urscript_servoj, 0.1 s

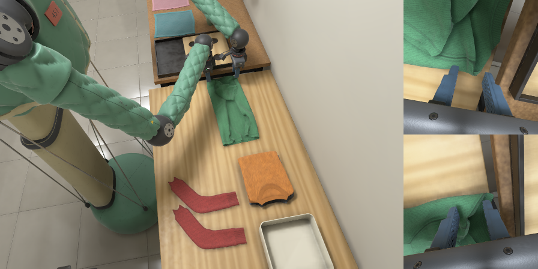R joints 30 0 -64 81 24 -93 63, 614 237 56, 4 0 -100, 0 100 0, 36. L joints 62 39 -98 84 71 -65 -128, 762 234 56, -5 0 -100, -2 100 0, 36. Torso joints 931. Base. Camera 486 -799 1073, 3 56 -83, 99 -16 -6
servoj([0.5238, -0.0070, -1.1163, 1.4138, 0.4199, -1.6306, 1.0978]) # right
rq_move(172) # right
servoj([1.0872, 0.6772, -1.7120, 1.4611, 1.2376, -1.1314, -2.2394]) # left
rq_move(171) # left
set_torso([0.931])
set_base([0.000, 0.000, 0.0000])

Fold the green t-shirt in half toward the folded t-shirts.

servoj([0.5161, -0.0123, -1.1162, 1.3805, 0.4186, -1.6036, 1.0871]) # right
servoj([1.0671, 0.6662, -1.7112, 1.4332, 1.2250, -1.1047, -2.2481]) # left
